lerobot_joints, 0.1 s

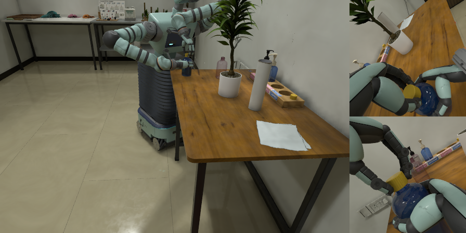R joints 70 88 -73 128 7 28 127, 417 -98 800, -50 84 -21, 86 51 -1, 33, tips 16 17 102, 20 63 103, 5 62 105. L joints 140 20 -84 107 120 -115 162, 429 -116 856, -1 0 -100, -99 -14 1, 21, tips 15 -23 104, 20 -57 105, 5 -57 105. Torso joints 69. Base. Camera 1462 -926 1180, -71 50 -49, 57 82 2
{"right_j1.pos": 69.6, "right_j2.pos": 88.2, "right_j3.pos": -73.1, "right_j4.pos": 128.5, "right_j5.pos": 7.0, "right_j6.pos": 28.3, "right_j7.pos": 127.5, "right_grip.pos": 41, "right_thumb_x.pos": 15.6, "right_thumb_y.pos": 17.4, "right_thumb_z.pos": 102.1, "right_index_x.pos": 19.6, "right_index_y.pos": 63.5, "right_index_z.pos": 103.0, "right_middle_x.pos": 5.3, "right_middle_y.pos": 62.2, "right_middle_z.pos": 104.9, "left_j1.pos": 139.9, "left_j2.pos": 20.5, "left_j3.pos": -84.1, "left_j4.pos": 107.2, "left_j5.pos": 120.1, "left_j6.pos": -115.1, "left_j7.pos": 162.3, "left_grip.pos": 27, "left_thumb_x.pos": 15.0, "left_thumb_y.pos": -22.7, "left_thumb_z.pos": 104.0, "left_index_x.pos": 20.4, "left_index_y.pos": -56.5, "left_index_z.pos": 104.7, "left_middle_x.pos": 5.1, "left_middle_y.pos": -57.0, "left_middle_z.pos": 104.6, "t1.pos": 69.2, "forward.pos": 0.0, "left.pos": 0.0, "turn_left.pos": 0.0}

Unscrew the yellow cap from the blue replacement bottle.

{"right_j1.pos": 68.7, "right_j2.pos": 87.6, "right_j3.pos": -72.8, "right_j4.pos": 127.9, "right_j5.pos": 7.3, "right_j6.pos": 28.4, "right_j7.pos": 126.3, "right_grip.pos": 22, "right_thumb_x.pos": 16.8, "right_thumb_y.pos": 59.4, "right_thumb_z.pos": 83.0, "right_index_x.pos": 16.8, "right_index_y.pos": 36.4, "right_index_z.pos": 95.3, "right_middle_x.pos": 3.8, "right_middle_y.pos": 47.6, "right_middle_z.pos": 99.4, "left_j1.pos": 145.9, "left_j2.pos": 17.7, "left_j3.pos": -89.3, "left_j4.pos": 102.9, "left_j5.pos": 127.6, "left_j6.pos": -113.7, "left_j7.pos": 170.3, "left_grip.pos": 10, "left_thumb_x.pos": 14.0, "left_thumb_y.pos": -24.7, "left_thumb_z.pos": 104.0, "left_index_x.pos": 20.4, "left_index_y.pos": -55.5, "left_index_z.pos": 104.7, "left_middle_x.pos": 5.1, "left_middle_y.pos": -56.0, "left_middle_z.pos": 104.6, "t1.pos": 69.4, "forward.pos": 0.0, "left.pos": 0.0, "turn_left.pos": 0.0}
